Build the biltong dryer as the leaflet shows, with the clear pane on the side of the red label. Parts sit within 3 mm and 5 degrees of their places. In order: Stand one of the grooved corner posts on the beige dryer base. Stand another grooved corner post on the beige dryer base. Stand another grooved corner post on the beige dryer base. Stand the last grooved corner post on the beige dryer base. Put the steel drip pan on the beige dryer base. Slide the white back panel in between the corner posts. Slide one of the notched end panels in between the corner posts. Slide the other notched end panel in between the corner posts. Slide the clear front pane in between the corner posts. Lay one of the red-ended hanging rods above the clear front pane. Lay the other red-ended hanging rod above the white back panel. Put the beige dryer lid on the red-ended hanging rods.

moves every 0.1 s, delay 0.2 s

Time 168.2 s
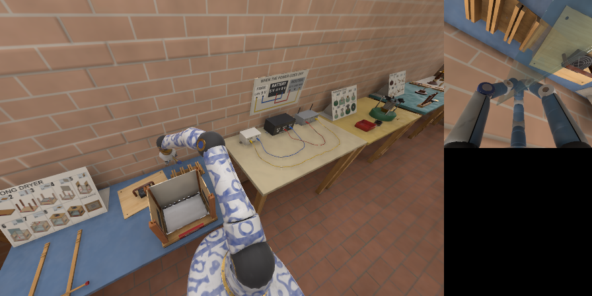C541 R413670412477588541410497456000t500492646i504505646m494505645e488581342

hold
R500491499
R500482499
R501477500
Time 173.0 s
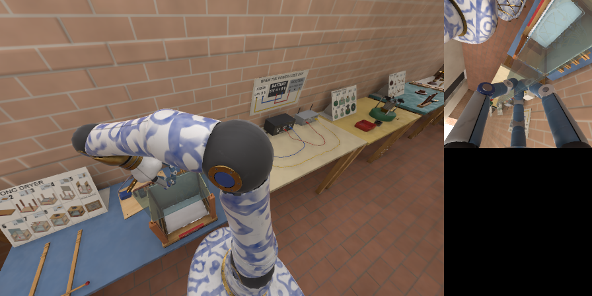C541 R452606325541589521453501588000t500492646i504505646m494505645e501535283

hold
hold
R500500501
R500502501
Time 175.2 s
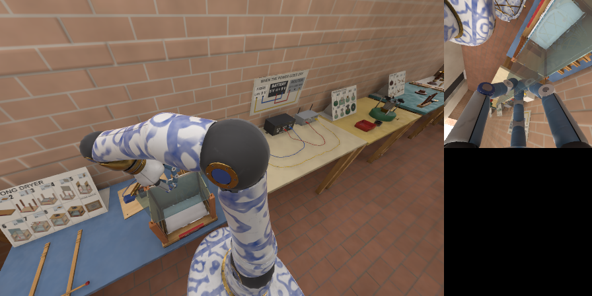C541 R452612325541589521453501588000t500492646i504505646m494505645e500535284

R500519499
R501526500
R500533500
R500536500
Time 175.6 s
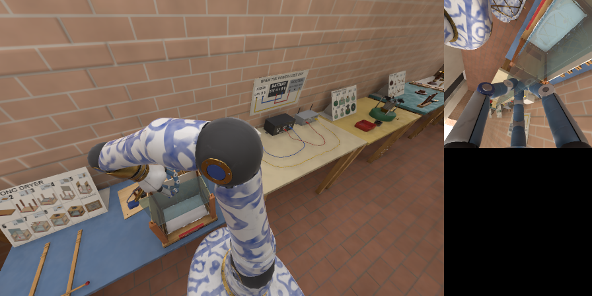C541 R452621325542588521453501588000t500492646i504505646m494505645e498536286

R500536500e490507517
R500536499
R500536500
R500536499500500501500
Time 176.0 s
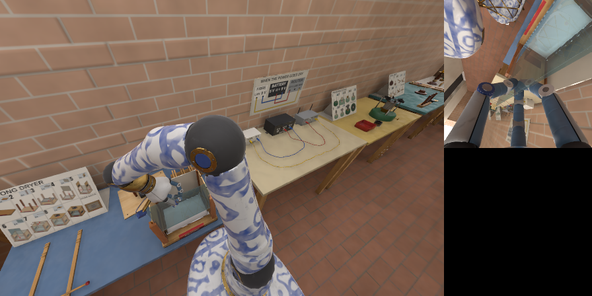C541 R452637325542588521454501589000t500492646i504505646m494505645e494539293

R500535499
R501535499
R500531500
R500521500
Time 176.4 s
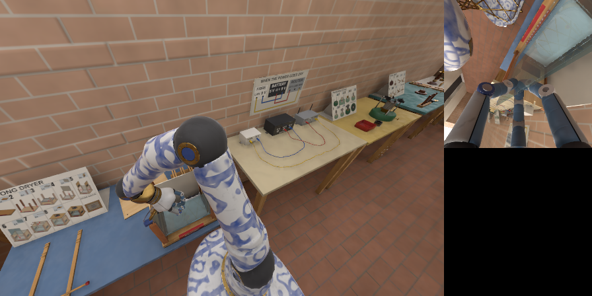C541 R452654325542588521454501589000t500492646i504505646m494505645e487543301

R500512500
R500508499
R500507500t501523485i478484481m524485480
R500504500t500508496i492494495m509494495
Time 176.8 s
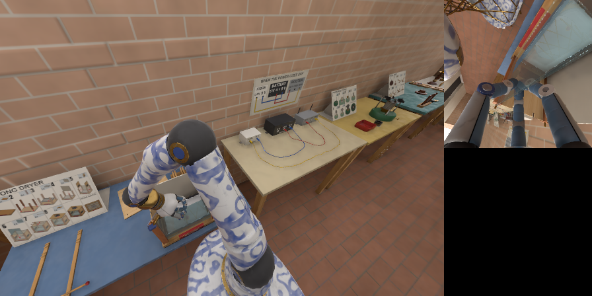C541 R452663325542588521454501589000t500492646i504505646m494505645e482548305

Rt500499500i501500500m499500500
Rt500499500i501500500m499500500
Rt500499499i501500499m499500499
Rt500499499i502501499m499501499
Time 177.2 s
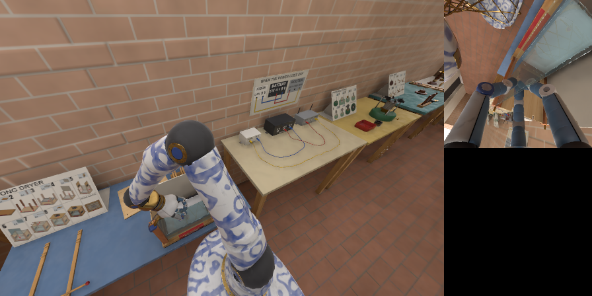C541 R452665325541589521454500589003t500489646i506506647m493506645e481549306

Rt500495500i506503500m495502500
Rt500491500i509504500m492503501
Rt500493501i509503501
hold
Rm497501501
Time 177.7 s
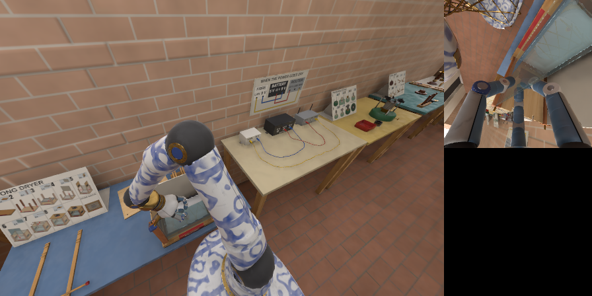C541 R452665325541589521454500589014t500484646i511509646m488508645e481549306

Ri501500500
hold
hold
R500491500
R500481500
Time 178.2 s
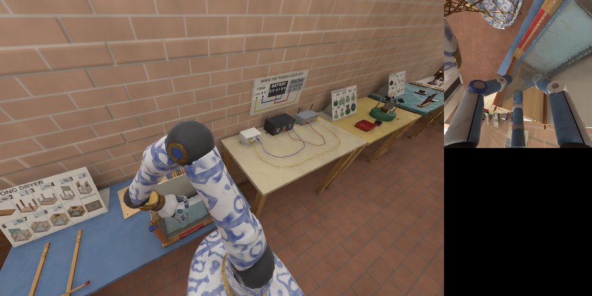C541 R452665325541589521454500589024t500480647i517510646m483510646e481549306

R500473500i501500500
R500469500
R500473500
R501481500
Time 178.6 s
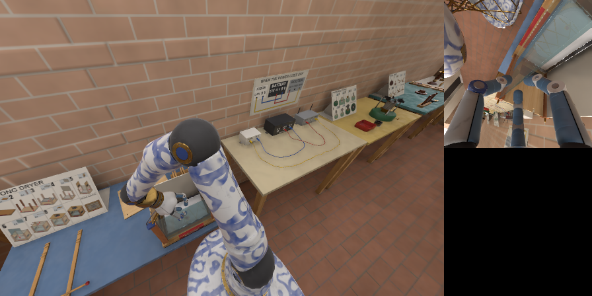C541 R452657325541589521454500589024t500480647i517510646m483510646e485545302

R500490501
hold
R500500500
hold
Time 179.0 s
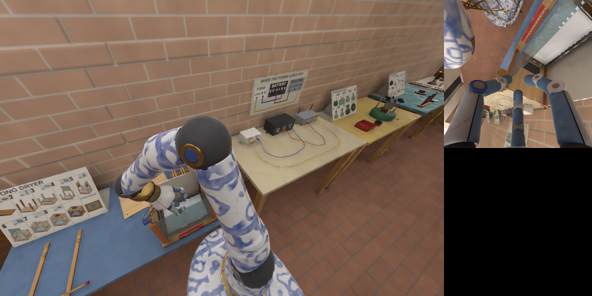C541 R452648325541589521454500589024t500480647i517510646m483510646e489542298

hold
Rt500491503i508504503m492504503
Rt500472506i525514506m475514506
Rt500451503i542524503m458524503
Rt500452497i544525497m456526497
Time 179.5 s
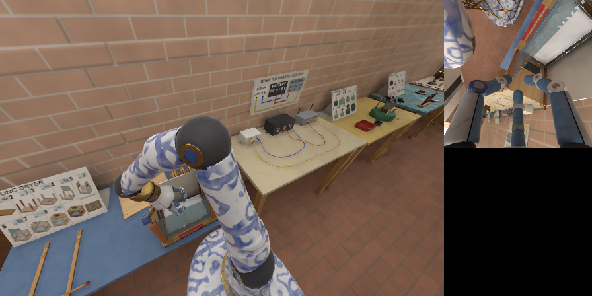C541 R452648325541589521454501589028t500478648i519511647m481511647e489542298

Rt500468494i531518494m469518494
Rt500483495
hold
hold
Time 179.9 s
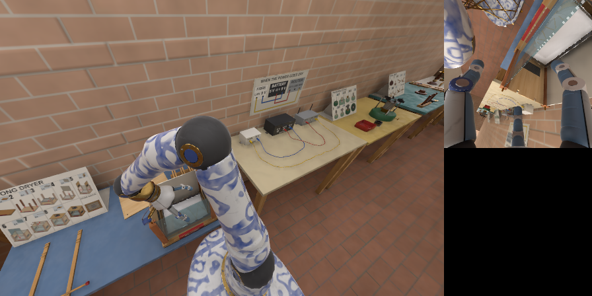C541 R452648325541589521454501589135t500424649i565538649m435538649e489542298

R507493504500502501500t500506500i498499500m502499500
R515488510500505502500t500514500i493496500m507496500
R530489520501510503500i490494500m510494500
R543494530501514504500t500509499i491495499m509495499
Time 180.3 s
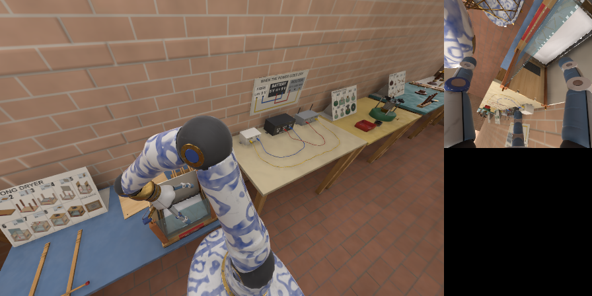C541 R453647326541589521455500589142t500418647i570540647m430540647e490541297

R548496536502516505500t500506499i491495499m509495499
R547498538502517505500t500505500i491495500m509494500
R541503543502517505500t500505500i490494500m510494500
R535508549502517505500t500506500i489494500m511494500e510506524
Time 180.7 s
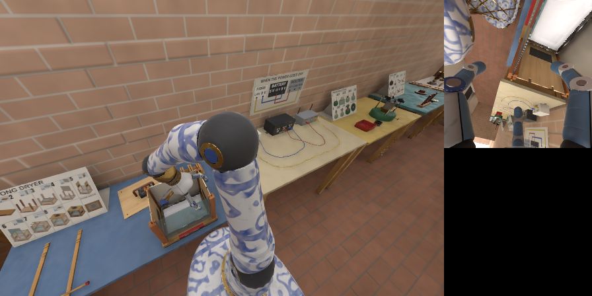C541 R470644338538591514473496596118t500433646i558533647m443533647e500537293

R531512552502518505500t500507500i490494500m510494500e509511532
R529514553503517505500t500508500i490494500m511494500e507514535
R527515554503516505500t500508500i490494496m510494495
R527515554503516505500t500508500i490494492m510494491
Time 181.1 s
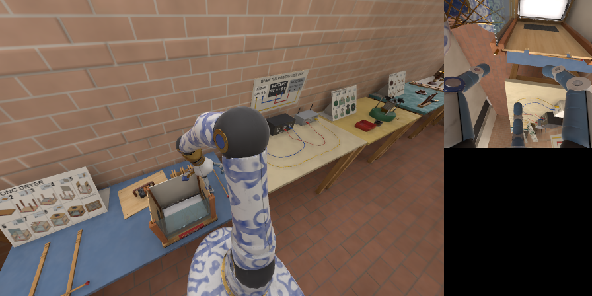C541 R486647358534594506501493600094t500441646i546526647m455526646e505539302

R527515554503517505500t500508500i489494488m511494487
R527515554503517505500t500510498i489494490m510494491
R526516554503516505500t500512493i490494494m510494495
R524519552504517505500t500512489i491495497m509495498
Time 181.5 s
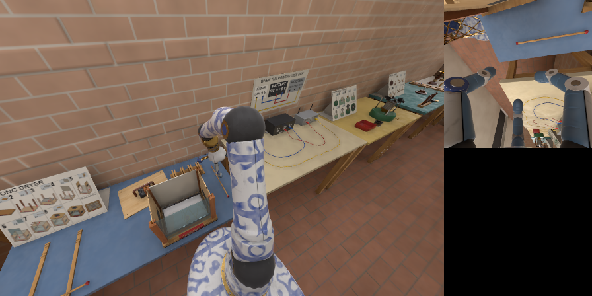C541 R499654382527596501528492596066t500451646i532518639m469518638e509548319

R515531544504519506500t500512489i495497499m505497499
R503544533504520507500t500510493i496498500m503498500
R490552518504519506500t500508497i498499500e501535526
R481556505503518506500t500506499
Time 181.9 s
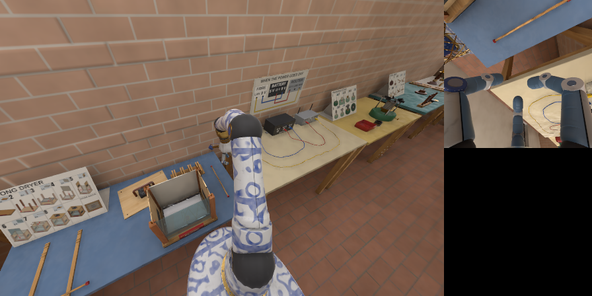C541 R509663404518598497554492584039t500467636i521512633m479512633e513563336

R477558500503517506500t500505500
R475558500504517506500t500495501i497498498m503499498
R476556500503516506500t500502500i499500500m501500500
R477553500503515506500
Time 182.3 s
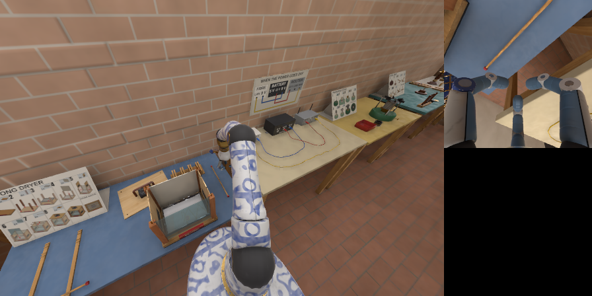C541 R503687409509600497576495565030t500476633i520511633m480511633e512578346

R482541500502512504500t500505499
R486528499502508503500i501500500m499500500
R492514499
R497505499501501501500
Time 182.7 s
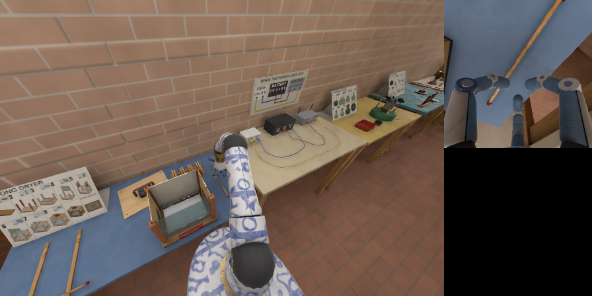C541 R494709409501600498589500546028t500477633i518511633m481511633e508592351

hold
hold
hold
R500507499
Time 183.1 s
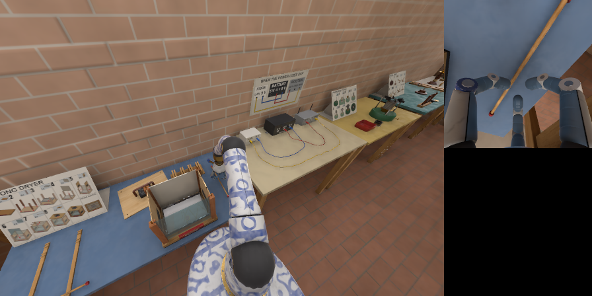C541 R492713409500600500591500543028t500478633i519511632m481511633e507594352

R500514499
R499516500
R499516500
R500514500
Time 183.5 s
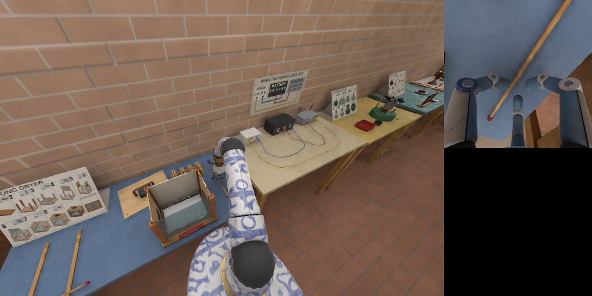C541 R492717409500600500590500543028t500478633i519511632m481511633e507596352

R500513500
R500507500
hold
hold
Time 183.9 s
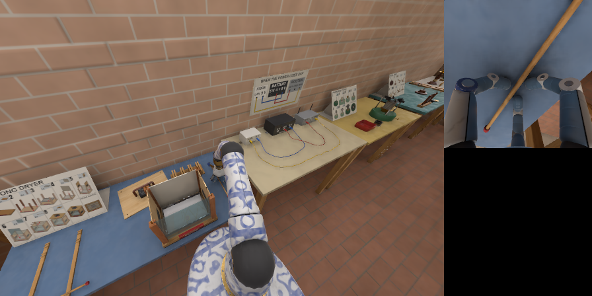C541 R492723409500600500590500543028t500478633i519511632m481511633e507602353

hold
Rt500503500i498499500m502499500
Rt500505500i496498500m504498500
Rm504498500
Rt500504500i496498500m504498500
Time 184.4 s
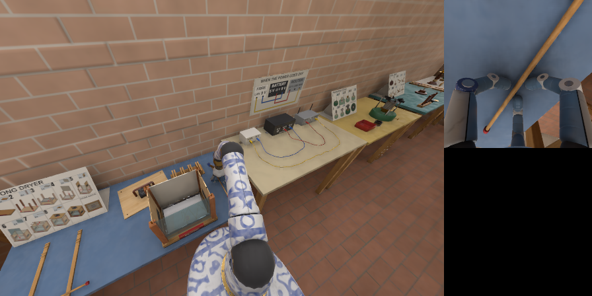C541 R492723409500600500590500543027t500479633i519511632m481511633e507602354

Rt500504500i496497500m504498500
Ri496497500m504498500
Rt500504500i496497500m504497500
Rt500499500i496498500m504497500
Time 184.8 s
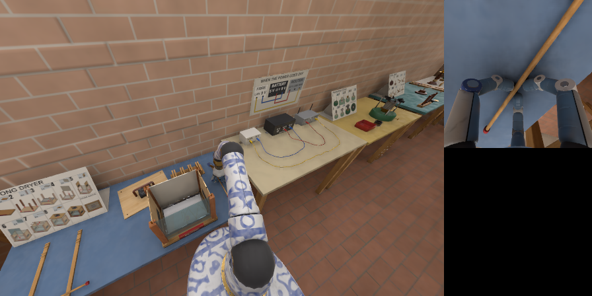C541 R492723409500600500590500543016t500484633i514508633m486508633e507602354

Ri495497500m505497500
Ri495497500m505497500
Ri495497499m505497499
Ri495497499m505497499
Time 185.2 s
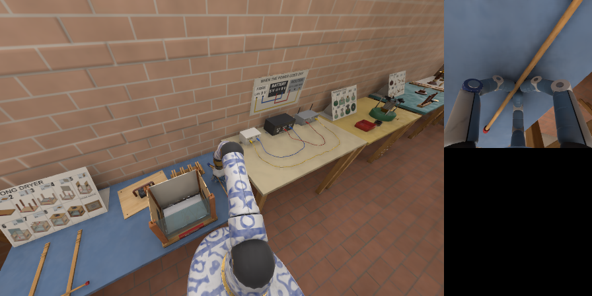C541 R492723409500600500590500543010t500484633i510506633m490506633e507602354

Rt500503498i497498497m503498497
Rt500506497i495497495m505497495
Rt500507496i493496493m507496493
hold
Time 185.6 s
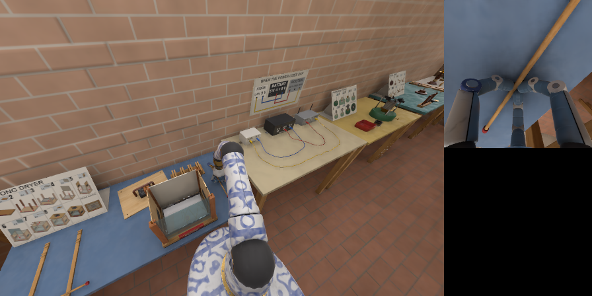C541 R492723409500600500590500543006t500483633i507504634m493504634e507602354

Rt500506497
Rm507496495
Ri493496495
R500498500
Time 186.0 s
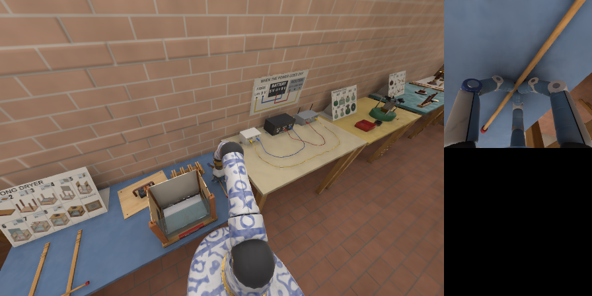C541 R492723409500600500590500543005t500485632i507504632m493504632e507602354

R500490500
R500481500
R500478500
R500480500e506485497
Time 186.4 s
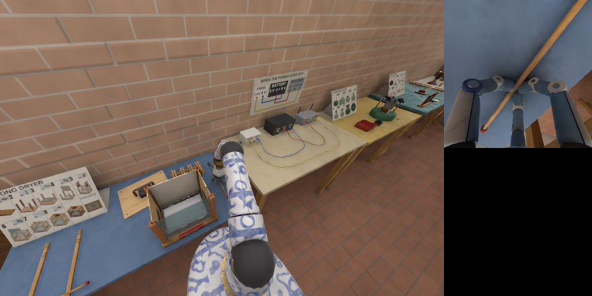C541 R492721409500600500590500543004t500485633i506505632m493504633e507600353

R500487500e506491498
Re502498500
hold
hold
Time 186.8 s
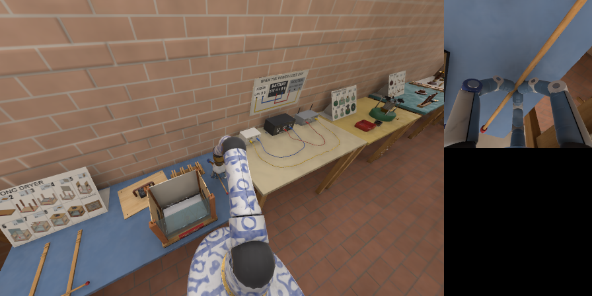C541 R492713409499600500590500543004t500485633i506505632m493504633e508594352

R498488499500496501500
R495474498500491501500m508497495
R492460497500486500500
R490450497499483499500
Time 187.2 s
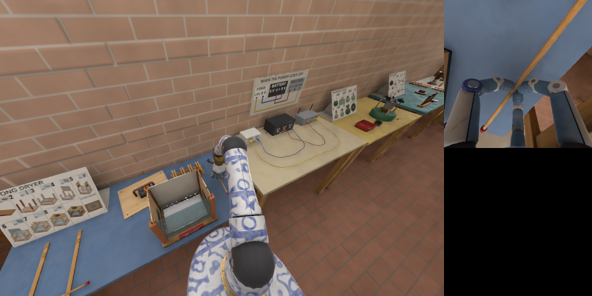C541 R491711409499600500589501545004t500485633i506505632m493504633e509593351

R489444497499481500500
R488442497499480500500
R488440497499479500500
R488441496499479500500
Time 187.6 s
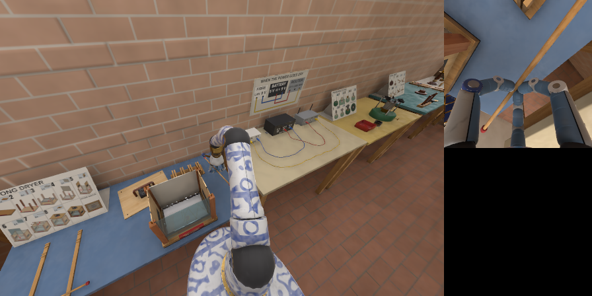C541 R487691408499600500576501565005t500485633i507505633m493504633e509579346

R489442496499480500500
R488444494499480500500
R483456483500479500500e503479482
R479472470500478500500
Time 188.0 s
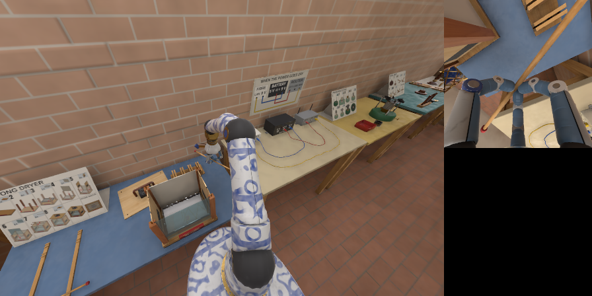C541 R482664406499600500551500586004t500485633i507505633m493504633e510566338

R476488458499479500500
R473499450499479500500
R473503447499479500500
R473503446499480500500
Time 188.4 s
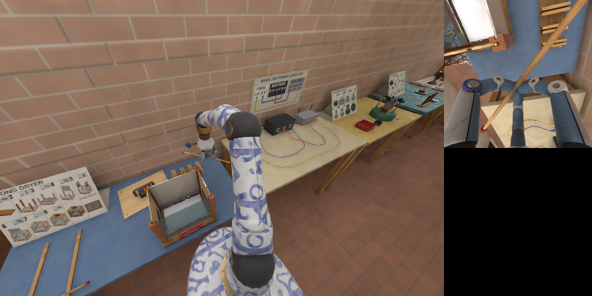C541 R473651394499600501521499598004t500485633i507505633m493504633e510555328

R472503446499480500500
R473503446499480500500
R474503446499480500500e495490482
R474503447499480500500e494491484
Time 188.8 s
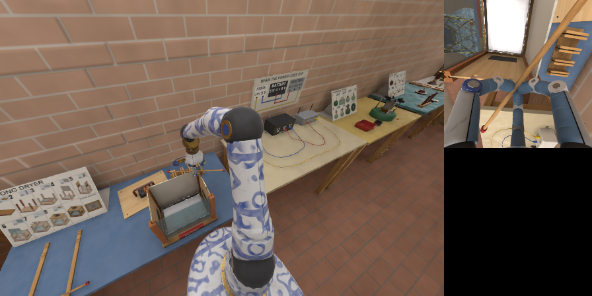C541 R461652370499600501489499599004t500485633i507505633m493504633e507547317

R476503451500481500500e493493485
R479504457500484500500m508498494
R488508472499490500500
R494513487499495500500
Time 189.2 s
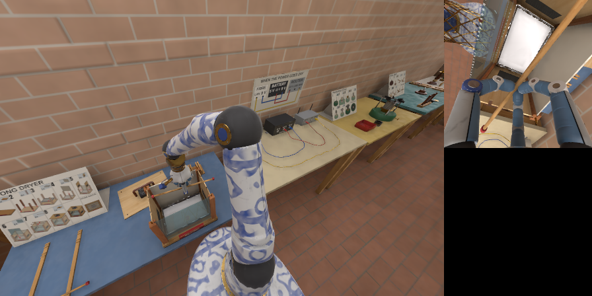C541 R449654347499600502460498591004t500485633i507505633m493504633e504542309

R498510497
hold
hold
hold
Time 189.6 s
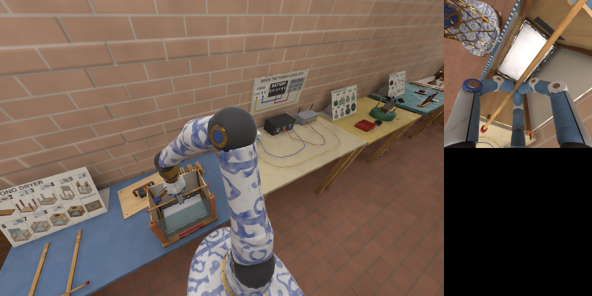C541 R446658339500600501451499587005t500486632i506505633m493504633e502543309

hold
hold
R501503499500500501500
R501507499
hold
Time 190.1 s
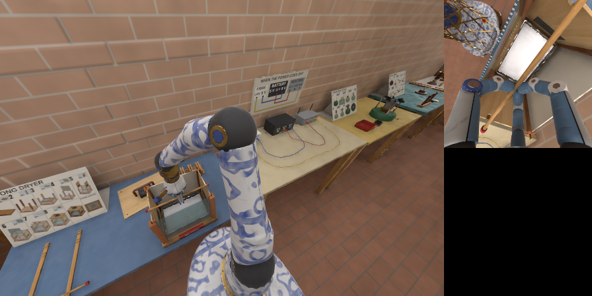C541 R446658339499600501451499587005t500486632i506505633m493504633e502543309

R500502500
R500503500
R500505500
R500506500
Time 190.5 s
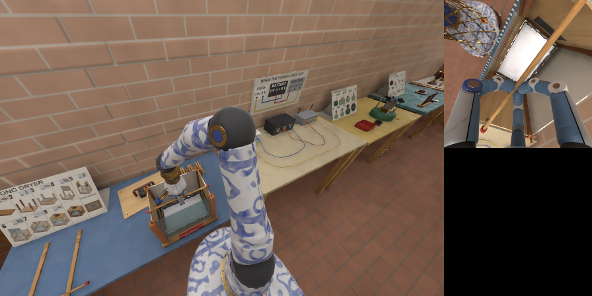C541 R446660339499600501451498587005t500486632i506505633m493504633e502543310

R500506500
R500505500
R500504500
R500503500
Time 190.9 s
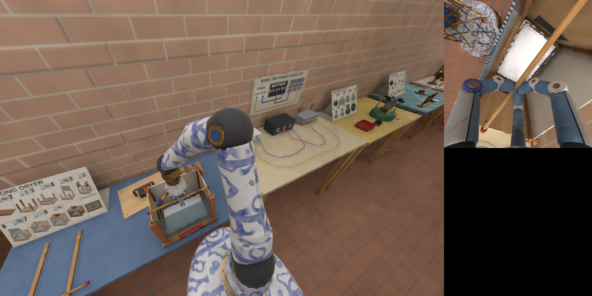C541 R446662339499600501451498587005t500486632i506505633m493504633e501544311

hold
hold
hold
hold
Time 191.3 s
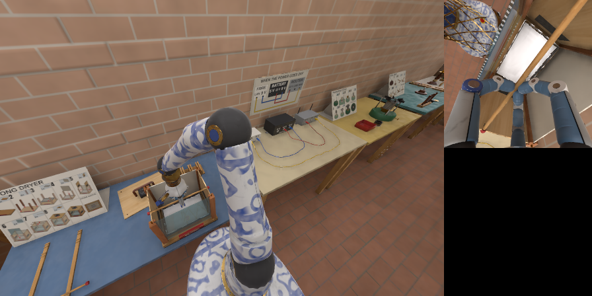C541 R446664339499600501451498587005t500486632i506505633m493504633e500545312

R501501500
R501502500t500504498i495496496m507499496
Rt500501499i498499499m502500499
Rt500499500i501500500m499500500
R500500500t500499500i501500500m499500500
Rt500498500i502501500m498501500
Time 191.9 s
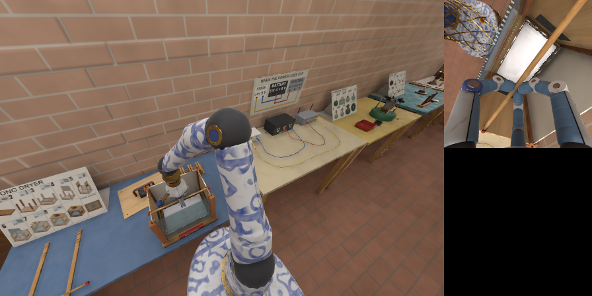C541 R446664339499600501451498587005t500485633i507505633m493505633e500545312

Rt500498500i503501500m497501500
Rt500494500i507504500m493503500
Rt500492500i511505500m489505500
Rt500495500m491505500
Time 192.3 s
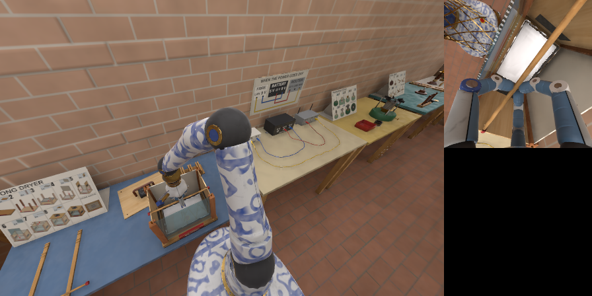C541 R446664339499600501451498587010t500483633i508506633m491506633e500545312

Rt500499500
Rt500502500
hold
hold
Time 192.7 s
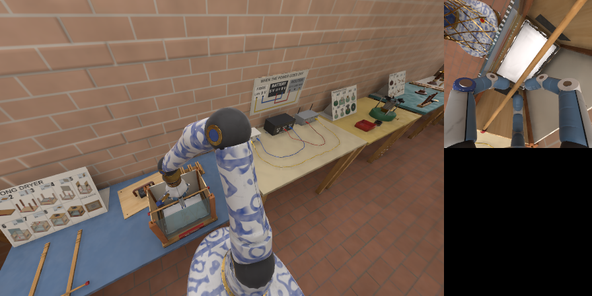C541 R446664339499600501451498587028t500476633i518511633m481511633e500545312

hold
R500490500
R500480499
R499476497
R497477492
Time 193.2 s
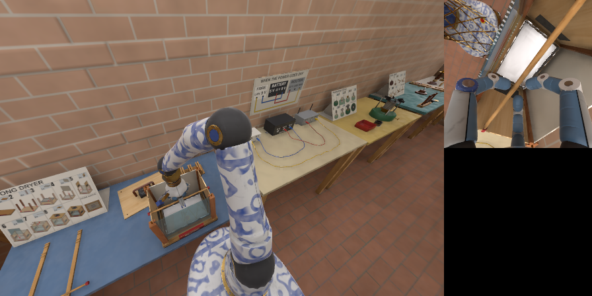C541 R446663339498600501451498587029t500478633i519511633m481511633e501544311

R492482478
R487486463500501500500
R483489451
R480490445499501500500
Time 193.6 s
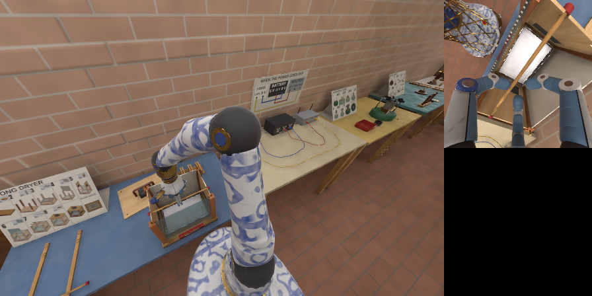C541 R444653334498600501451498587029t500478633i519511633m481511633e502540303

R479491442
R478494442499501499500
R474505446
R469518452499501500500
